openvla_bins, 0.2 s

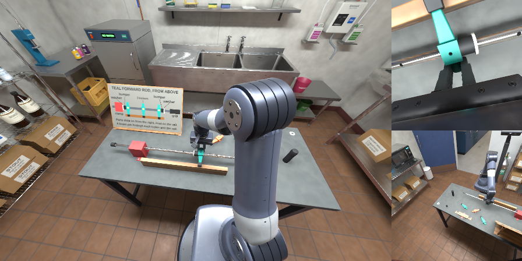R 31 105 725, 2 70 72, -99 -7 9, 18. Base. Head 8 48. Camera 1526, 0 -67 -74

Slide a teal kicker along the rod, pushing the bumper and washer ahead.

94 125 131 128 128 128 0 128 128 128 128 128
